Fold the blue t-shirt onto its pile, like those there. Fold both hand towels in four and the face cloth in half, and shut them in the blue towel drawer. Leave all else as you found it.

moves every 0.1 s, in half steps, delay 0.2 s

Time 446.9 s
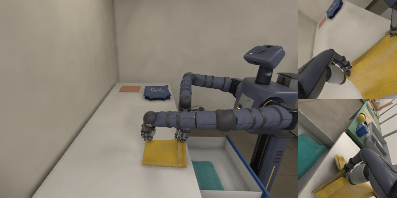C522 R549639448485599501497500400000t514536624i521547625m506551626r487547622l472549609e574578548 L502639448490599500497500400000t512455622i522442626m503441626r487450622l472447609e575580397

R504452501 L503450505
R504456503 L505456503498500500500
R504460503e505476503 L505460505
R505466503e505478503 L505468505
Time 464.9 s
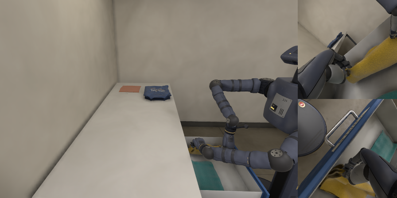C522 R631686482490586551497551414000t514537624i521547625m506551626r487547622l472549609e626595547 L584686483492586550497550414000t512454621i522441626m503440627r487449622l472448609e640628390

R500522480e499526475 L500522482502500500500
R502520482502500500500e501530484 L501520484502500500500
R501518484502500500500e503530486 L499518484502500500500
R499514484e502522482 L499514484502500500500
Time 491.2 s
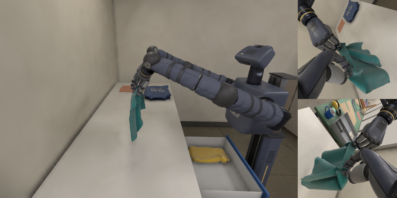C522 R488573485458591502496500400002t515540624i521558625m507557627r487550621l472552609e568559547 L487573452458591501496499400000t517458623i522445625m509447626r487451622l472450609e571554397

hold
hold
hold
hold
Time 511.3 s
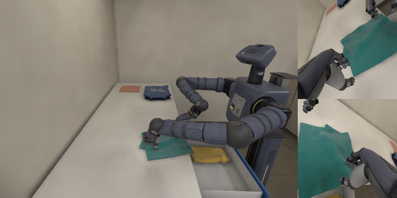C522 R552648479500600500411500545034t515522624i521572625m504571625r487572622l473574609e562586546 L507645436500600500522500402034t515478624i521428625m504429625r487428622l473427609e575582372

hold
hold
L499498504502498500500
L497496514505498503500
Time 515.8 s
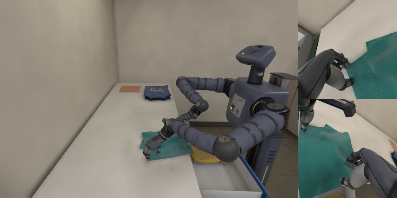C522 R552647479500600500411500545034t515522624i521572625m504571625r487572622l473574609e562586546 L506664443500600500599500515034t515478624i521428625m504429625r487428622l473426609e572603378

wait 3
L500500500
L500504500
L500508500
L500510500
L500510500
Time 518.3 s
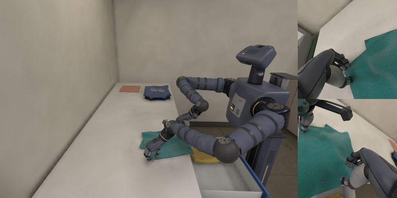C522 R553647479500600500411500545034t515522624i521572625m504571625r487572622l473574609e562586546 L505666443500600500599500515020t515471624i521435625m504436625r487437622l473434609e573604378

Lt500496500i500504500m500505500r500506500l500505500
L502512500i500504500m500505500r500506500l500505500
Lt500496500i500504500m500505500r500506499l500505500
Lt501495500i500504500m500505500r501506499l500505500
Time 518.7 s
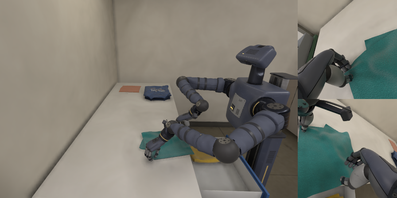C522 R553647479500600500411500545034t515522624i521572625m504571625r487572622l473574609e562586546 L505666443500600500599500515011t514467624i521440625m504442625r487445622l473441609e573604378

Lt501495500i500504500m500505500r501506500l500505500
Lt501495500i500504500m500505500l500505500
Li500504500m500505500r500503500l500505500
L500512498t501499499i500505500m500506499l500504500
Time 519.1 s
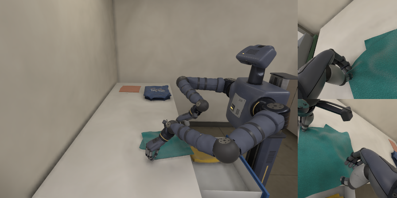C522 R553647479500600500411500545034t515522624i521572625m504571625r487572622l473574609e562586546 L505666443500600500599500515004t514465625i521445625m504447626r488452622l472447609e573604378

Li500505500m500506499
L502510498t501498499i500506499m500501499
Lt501495499i500502499m501501499
Lt502479493i499509496m501505497
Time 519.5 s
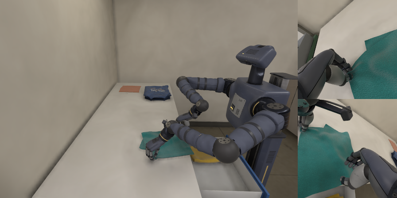C522 R553647479500600500411500545034t515522624i521572625m504571625r487572622l473574609e562586546 L505666443500600500599500515002t514467625i521449626m503451626r488453622l472451609e573604378

Lt505463483i498517491m501510495
Lt507454474i498524487m501514493
Lt507456474
L500510500
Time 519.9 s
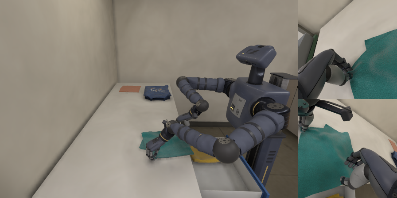C522 R553647479500600500411500545034t515522624i521572625m504571625r487572622l473574609e562586546 L505666443500600500599500515000t515463624i521449626m504451625r488453622l472451609e573604378

Lt507457474i497526487m501514492
hold
hold
Lt507456473
L502512500
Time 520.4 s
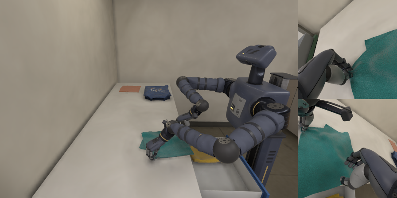C522 R553647479500600500411500545034t515522624i521572625m504571625r487572622l473574609e562586546 L505666443500600500599500515000t515463624i522449626m504451626r488453622l472451609e573604378

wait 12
R496502497500498500500 L502510500
R496502497500494500500e501482496 L502508500
R495502495500490498500e501474496 L500506500
R495500493500488498500 L500502500
R496502489500486500500e502484502 L500500500
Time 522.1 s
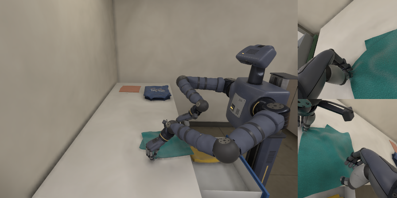C522 R552647478500600500409500542034t515522624i521572625m504571625r487572622l473574609e562583545 L505666443500600500599500515000t515463624i522449626m504451626r488453622l472451609e573603378

R496502489500484500500e502488502 L498498500
R494502487500482500500 L496496499
R493502484500482500500 L494494499
R493506482500480500500 L494498501
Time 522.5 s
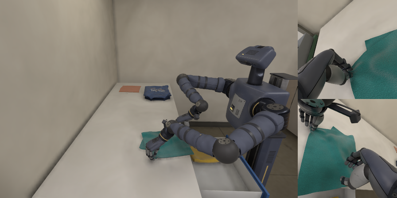C522 R551648476500600500405500531034t515522624i521572625m504571625r487572622l473574609e562581546 L505665442500600500599500515000t515463624i522449626m504451626r488453622l472451609e572603378

R494504480500478500500 L492494500500502500500
R494506478500478500500 L490496500
R493508476498478500500e499514504 L486498499
R491512474498476500500e500518502 L480498498500502500500
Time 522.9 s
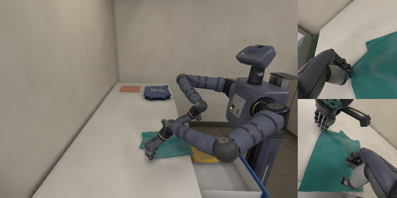C522 R550649472501600501402500517034t515522624i521572625m504571625r487572622l473574609e562581545 L503665442500600500599500515000t515463624i522449626m504451626r488453622l472451609e572603379

R491512474500476500500 L476498499500504500500
R493512472500478500500 L472498498
R494512470500478502500 L472500498500502500500e493492515
R493514472498480502500 L472500498500504500500
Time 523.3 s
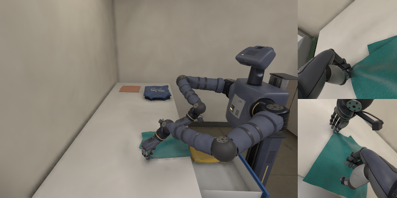C522 R548651467501600501400501500034t515522624i521572625m504571625r487572622l473574609e562584545 L499665442500600500599500513000t515463624i522449626m504451626r488453622l472451609e571603380

R493514476498482500500 L474500499
R494514478500484500500 L478502498500502500500
R496508481500486500500 L480500500500504500500
R498504487500490500500 L488498500
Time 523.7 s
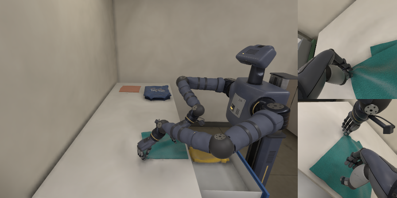C522 R547654461501600500401501485034t515522624i521572625m504571625r487572622l473574609e562585543 L493665442501600500599499511000t515463624i522449626m504451626r488453622l472451609e570602383

L496498499
R500500500
hold
hold
hold
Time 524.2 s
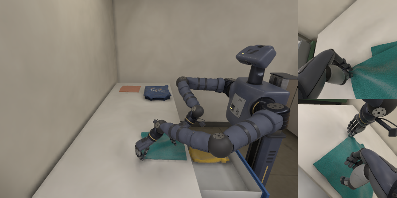C522 R546655459500600500402500480034t515522624i521572625m504571625r487572622l473574609e562586542 L491664442501600500600499509000t515463624i522449626m504451626r488453622l472451609e569603385

hold
L500502498
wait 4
R501502486500506500500
R502504470500512500500
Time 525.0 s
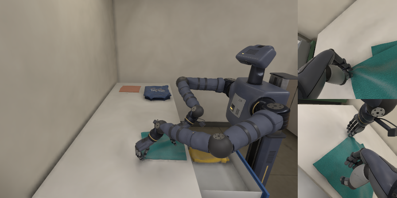C522 R546655459500600500402500480034t515522624i521572625m504571625r487572622l473574609e562586542 L491665441501600500600499509000t515463624i522449626m504451626r488453622l472451609e569603384

R504504458500516500500
R503506456500518502500
R502510458500518502500
R501510464500516500500
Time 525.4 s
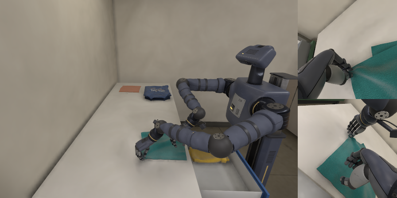C522 R546656452500600500401500489034t515522624i521572625m504571625r487572622l473574609e561588532 L491665441501600500600499509000t515463624i522449626m504451626r488453622l472451609e569603384

R502514470500514500500
R501518474500512500500e504538468
R502520480498508500500e505550483
R500520488500506500500e505538485
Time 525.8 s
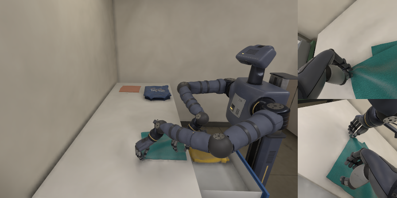C522 R547659445500600500400500500034t515522624i521572625m504571625r487572622l473574609e561594522 L491665441501600500600499509000t515463624i522449626m504451626r488453622l472451609e569603384

R499516494500504502500e504526491
R500516498e504528499
R500512500e505530505
R500510502e504522503
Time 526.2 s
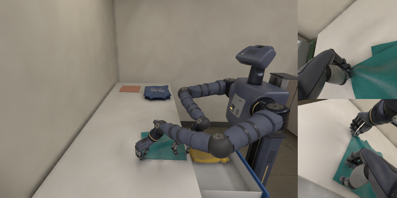C522 R547663442500600500400500504034t515522624i521572625m504571625r487572622l473574609e562601521 L491665441501600500600499509000t515463624i522449626m504451626r488453622l472451609e569603384

R500508500e504522503
R500506500e504520503
Re502510500 L500498500
hold
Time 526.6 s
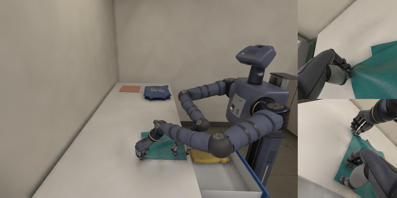C522 R547665442500600500400500504034t515522624i521572625m504571625r487572622l473574609e563606521 L491665441501600500600499509000t515463624i522449626m504451626r488453622l472451609e569603384

hold
hold
R500504500
R500506500
R502508500
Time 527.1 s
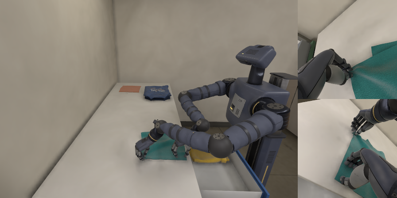C522 R547665442500600500400500504034t515522624i521572625m504571625r487572622l473574609e563606521 L491665441501600500600499509000t515463624i522449626m504451626r488453622l472451609e569603384

R502508500
R500508500
R500508500
hold
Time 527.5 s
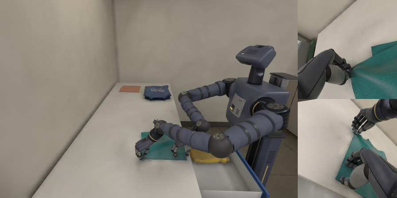C522 R547666442500600500400500504034t515522624i521572625m504571625r487572622l473574609e564607521 L491665442501600500600499509000t515463624i522449626m504451626r488453622l472451609e569603384

hold
hold
Ri500499501
hold
Rm501501501
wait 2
Rt500505500i500493499m500495500r500494500l500496500
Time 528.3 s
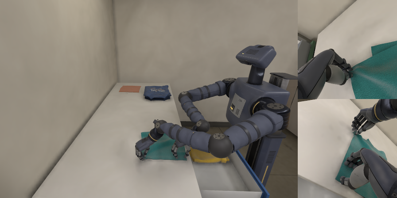C522 R547666442499600499400499504034t515522624i521571626m505571625r487572622l473574609e564607521 L491665442501600500600499509000t515463624i522449626m504451626r488453622l472451609e569603384

R498506500
R496506499m499495500r500494500l500496500
R496506501t500504500i500495500m500495500r500494500l500495500
R496506501t500504500i500496500m500495500r500494500l500495500
R496508501t500504500i500495500m500495500r500494499l500495500
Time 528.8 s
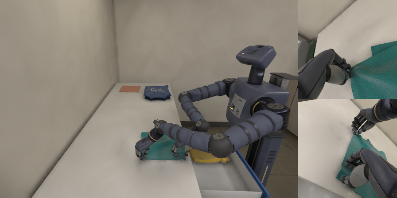C522 R546666442499600500400499504025t515526624i521565625m504566625r487565622l473569610e564607521 L491665442501600500600499509000t515463624i522449626m504451626r488453622l472451609e569603384

R496508501t500504500i500495500m500495500r500494499l500494500
Rt500504500i500495500m500495500r500494500l500494500
R496508501t500505500i500494500m500495500l500494500
R496508501t500505500i500494500m500495500r500495500l500494500
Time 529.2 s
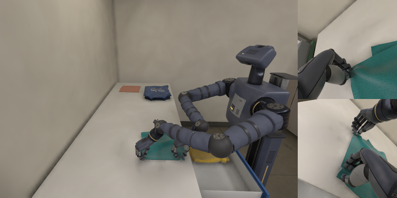C522 R545666442499600499400499504016t515530624i521561626m504560625r487558621l472562610e563607521 L491665442501600500600499509000t515463624i522449626m504451626r488453622l472451609e569603384

R496508501t500505500i500493500m500495500r500494500l500494500
R498508502t500505500i500493499m500495500l500494500
R498508502t500506500i500492499m500495500r500495500l500494500
Rt500507500i500492498m500495500l500495499
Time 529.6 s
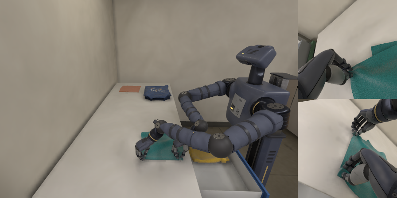C522 R544666442499600499400499504006t515534625i521555626m504555625r487551622l472555610e563607522 L491665442501600500600499509000t515463624i522449626m504451626r488453622l472451609e569603384

Rt500503499m500494499
Rt501512496i499493497m500496498
Rt503531487i498483493m501491495
Rt506545476i497475488m501488493
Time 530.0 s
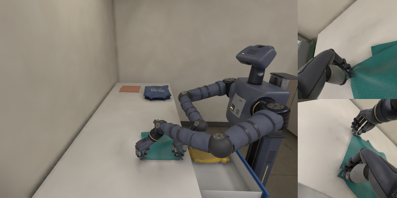C522 R544666442499600499400499504003t515534626i521552626m504551626r487547622l472549609e563607522 L491665442501600500600499509000t515463624i522449626m504451626r488453622l472451609e569603384

Rt507549471i497472485m501486492
hold
Rt508546472
Rt508546472
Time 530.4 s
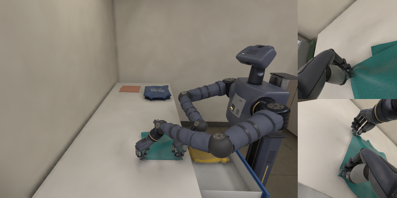C522 R544666442499600499400499504000t514538625i522552626m504551625r487547622l472549609e563607522 L491665442501600500600499509000t515463624i522449626m504451626r488453622l472451609e569603384

hold
R500504500 L498498500
R500500502e502508502 L498496502
R500494502e503514505 L499490504
R500486502e503514507 L499486504500502502500
R500480502498500500500e500506508 L499482504498502502500
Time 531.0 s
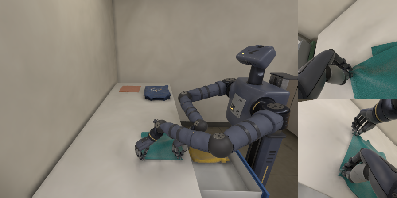C522 R544666442500600500400500504000t514539625i522552626m504551626r487547622l472549609e564607522 L491664442501600500600499509000t515463624i522449626m504451626r488453622l472451609e569603384

R500474502 L502478502
R498470502498500500500 L501472504498502500500
R498466502496500499500e495476507 L500468502496502499500
R500462502496500499500e492466509 L500464502496502501500
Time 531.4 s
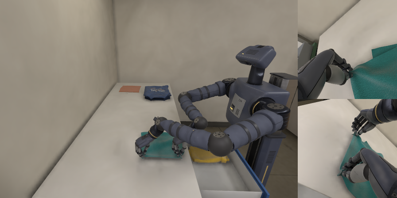C522 R543660443500600498400500504000t514539625i522552626m504551626r487547622l472549609e563608523 L491659443500600498600500508000t515463624i522449626m504451626r488453622l472451609e569600384

R500456500496500499500 L500460502496502501500
R500450500496500501500 L500454500494500501500
R500446500494498501500 L500448500494500499500
R500440500492500500500 L500440500492500500500e495464507
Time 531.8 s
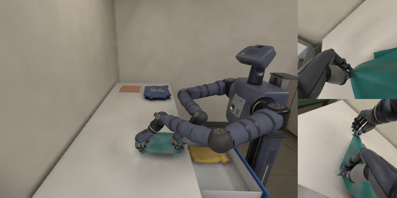C522 R543651443500600495400500504000t514539625i522552626m504551626r487547622l472549609e562602525 L491650442499600495600501507000t515463624i522449626m504451626r488453622l472451609e568596385

R500432498490500500500 L500432498490500500500e495456507
R501424496488500500500 L500424498488500500500e496454511
R499420496488500500500 L501420496486500499500e495458513
R499416494488500500500 L499416494487500502500e498452512
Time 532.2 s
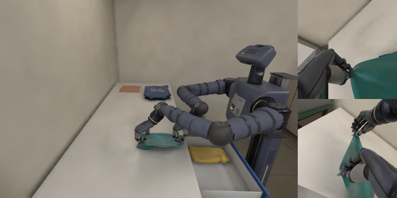C522 R543637442500599488400500504000t514539625i522552626m504551626r487547622l472549609e561597527 L491636442499599488600501507000t515463624i522449626m504451626r488453622l472451609e567587386

R500420492488500500500 L500418492487500502500
R500422490488500500500 L502420492488500500500
R498420487489500502500e500462498 L500420490490500500500m501514492e500476508
R500424488490500500500e501450496 L499426485490500500500e502460511
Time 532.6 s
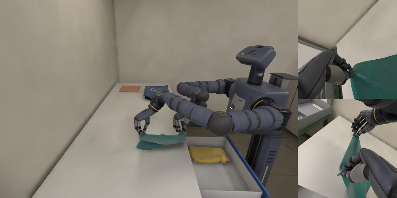C522 R543619440500598479400501504000t514539625i522552626m504551626r487547622l472549609e561590528 L491618440499598479600503507000t515463624i522449626m504451626r488453622l472451609e567578389

R499426484492500500500e504448493 L499428484490500500500e507450507
R500430482492500500500e505444493 L500428482492500500500
R500434480492500500500e508440489 L502432482494500499500
R500436480492500500500e508452489 L500436480492500500500
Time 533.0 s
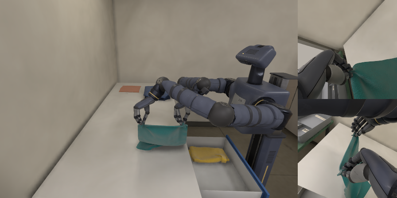C522 R543603436500596472400501504000t514539625i522552626m504551626r487547622l472549609e562579527 L491602436499596472600503507000t515463624i522449626m505451626r488453622l472451609e568569390

R500440480494500501500e509460487 L500442482
R499448484494500501500e512452492 L499448484494500501500
R499454484494500501500e513450494 L499452484494500499500
R500466490e513458498 L500466488496500499500
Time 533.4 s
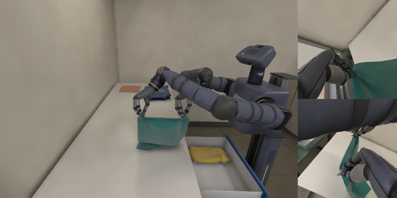C522 R543591432499595468400501504000t514539625i522552626m504551626r487547622l472549609e564568524 L490590432498595468600504506000t515463624i522449626m505451626r488453622l472451609e569563391

R501484494 L501482494
hold
R500500500
hold
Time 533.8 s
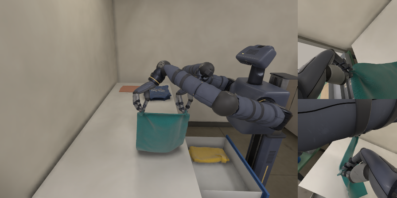C522 R543586430499594466400500504000t514539625i522552626m504551626r487547622l472549609e565563524 L491585430499594466600504506000t515463624i522449626m505451626r488453622l472451609e570561392

hold
R500498500
R500492500e500494500 L500492500e500492502
R500480500e500482500 L500482500e500480502
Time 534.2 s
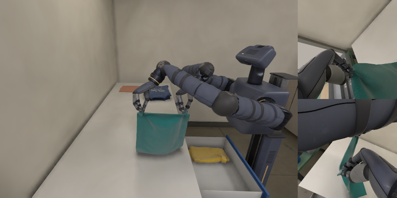C522 R542586430499594466400500504000t514539625i522552626m504551626r487547622l472549609e565563524 L491585430499594466600504506000t515463624i522449626m505451626r488453622l472451609e570561392

R502470500e500470500 L500468502e500468500
R502460500e500460500 L502458502e500462502
R502452500e500456498 L502450500e500458502
R500448500e500456498 L500450500e500456502
